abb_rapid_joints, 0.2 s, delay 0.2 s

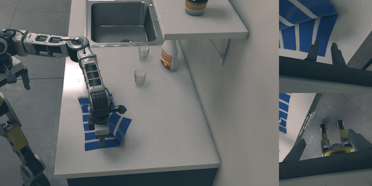R joints 128 7 -90 87 -53 96 -98, 339 40 1182, 0 0 -100, 0 -100 0, 110. L joints 93 34 -96 68 94 -87 84, 558 224 954, 0 0 -100, 77 -64 0, 31. Torso joints 411. Camera 1107 -290 1915, -43 58 -69, 78 63 4
T_ROB_R: MoveAbsJ [127.7,7.2,-89.5,87.2,-52.7,96.4,-97.6], vmax, fine, tool0;
T_ROB_R: g_MoveTo 110.0;
T_ROB_L: MoveAbsJ [93.2,33.5,-96.3,67.9,94.5,-86.9,84.5], vmax, fine, tool0;
T_ROB_L: g_MoveTo 31.2;
Set_torso [410.8];

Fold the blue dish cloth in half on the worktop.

T_ROB_R: MoveAbsJ [127.6,7.1,-89.6,87.1,-52.8,96.4,-97.7], vmax, fine, tool0;
T_ROB_L: MoveAbsJ [89.6,32.5,-96.6,66.0,92.6,-83.5,83.9], vmax, fine, tool0;
